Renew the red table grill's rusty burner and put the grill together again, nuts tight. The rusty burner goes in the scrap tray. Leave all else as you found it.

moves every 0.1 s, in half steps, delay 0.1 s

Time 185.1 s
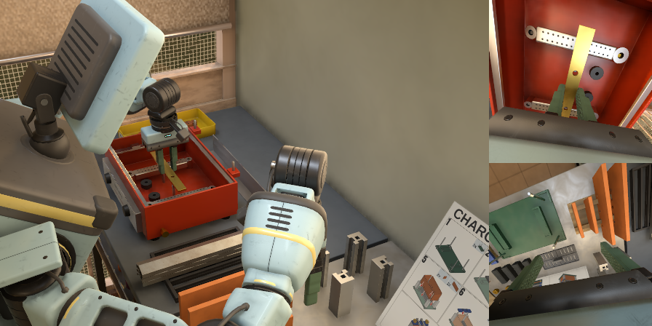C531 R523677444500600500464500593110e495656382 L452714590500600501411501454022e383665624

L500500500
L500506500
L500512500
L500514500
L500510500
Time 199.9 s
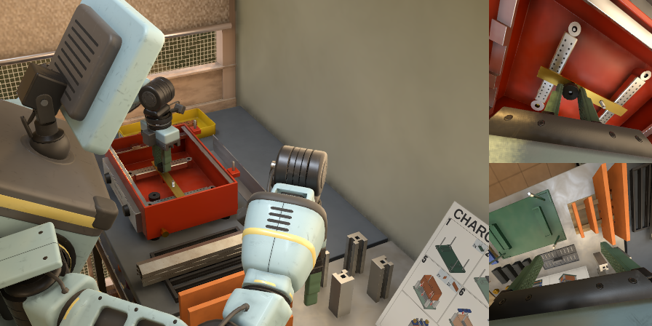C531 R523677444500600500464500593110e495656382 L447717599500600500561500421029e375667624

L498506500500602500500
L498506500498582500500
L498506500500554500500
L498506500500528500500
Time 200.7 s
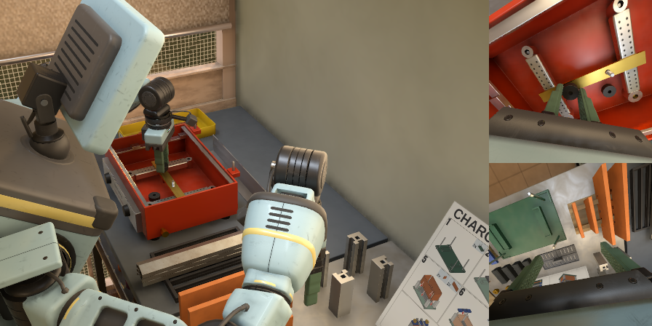C531 R523677444500600500464500593110e495656382 L447717599500600500483500401029e374667624

hold
hold
L500500500500496500500
L500500500500482500500
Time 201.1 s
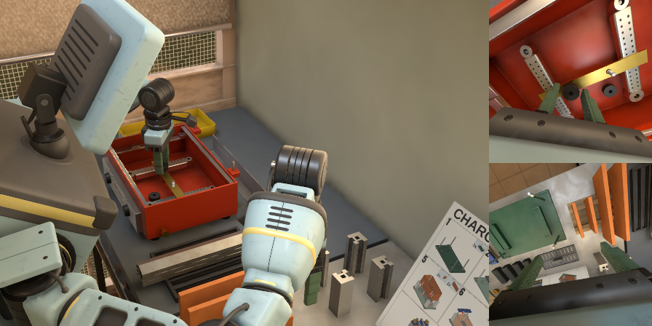C531 R523677444500600500464500593110e495656382 L447718599500600499482499402041e374667624

L500500500500464500500
L500498500500434500500
L500498500500408500500e500494500
L500500500500398502500
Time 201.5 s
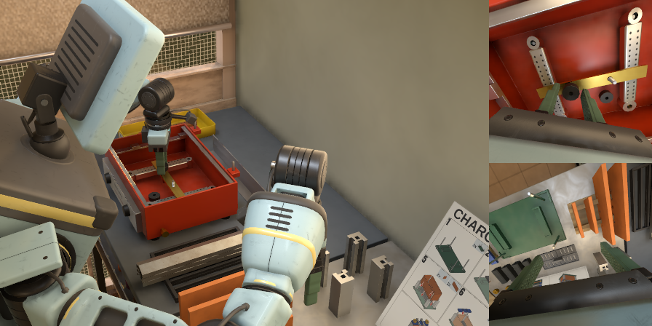C531 R523677444500600500464500593110e495656382 L447718599500600499510499401041e374667624

L500500500500396502500
L500500500500396500500
L500500500500394500500
L500500500500394500500e500496500
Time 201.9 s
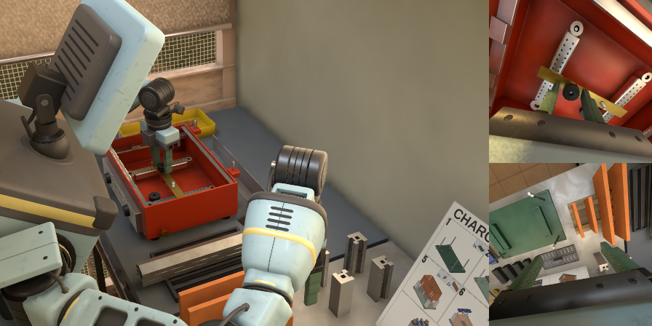C531 R523677444500600500464500593110e495656382 L447718599500600500576500435041e374667624

L502500500500396500500
L502498500500396500500
L500500500498396502500
L500500500498394502500
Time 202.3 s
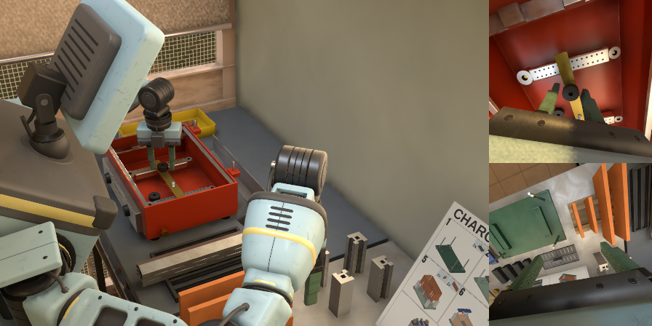C531 R523677444500600500464500593110e495656382 L447718599500600500600500507041e374667624

L500500500500394500500e500496500
L500500500500394500500
L500498500500394500500
L500500500500394502500
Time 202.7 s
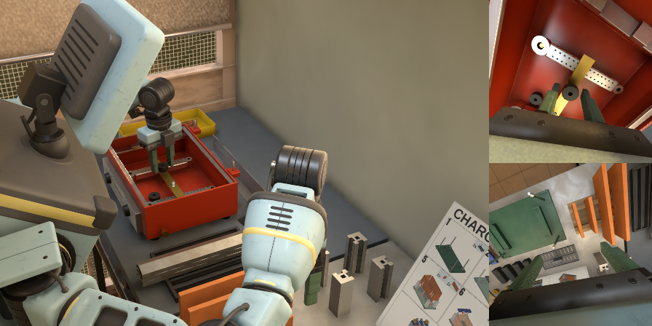C531 R523677444500600500464500593110e495656382 L447718599500600500566500575041e374666624

L500500500500396500500
L500500500500394500500e500496500
L500500500498396500500
L500498500498396500500
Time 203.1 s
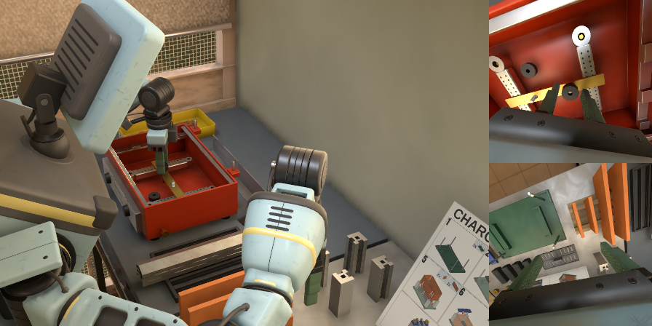C531 R523677444500600500464500593110e495655382 L447718599500600500493500600041e374667624

L500500500500394500500
L500500500500394502500
L500500498500396500500e504496499
L500500500500396500500
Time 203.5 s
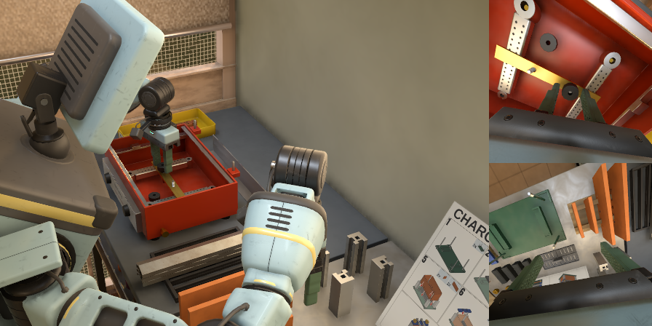C531 R523677444500600500464500593110e495655382 L447717599500600500425500566041e375667624

L500498500500394500500
L500500500498394500500
L500500500498394500500
L500500500500394500500e500494500
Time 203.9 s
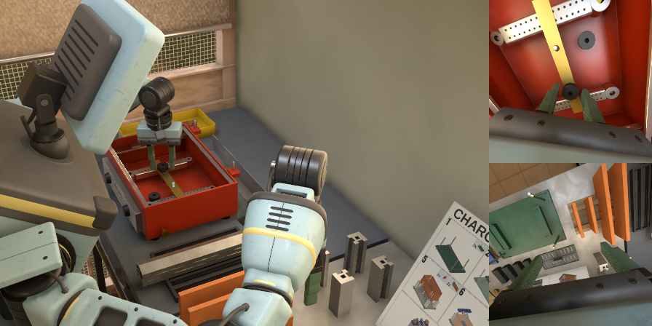C531 R523677444500600500464500593110e495656382 L447717599500600500400500495041e375667624

L502498500500400500500
L502498500500422500500
L500500500500446500500
L500500500500472500500
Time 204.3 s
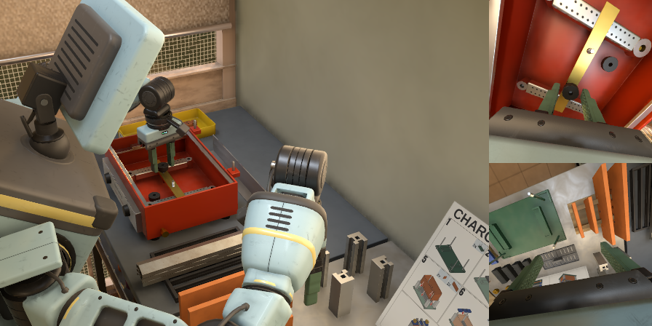C531 R523677444500600500464500593110e495656382 L447717599500600500427500432041e375666624

hold
hold
L500502500500500500460
hold
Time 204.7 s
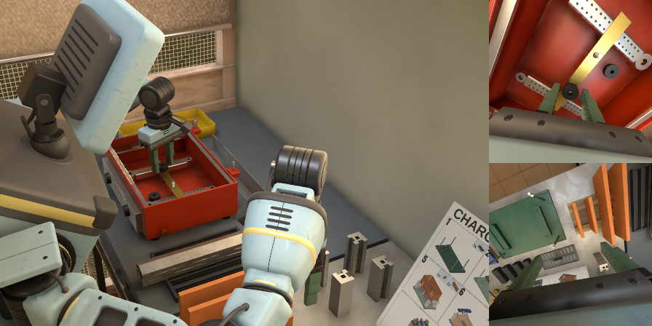C531 R523677444500600500464500593110e495656382 L447717599500600500436500423041e375666624

hold
hold
L500500500500504500500
L500500500500518500500
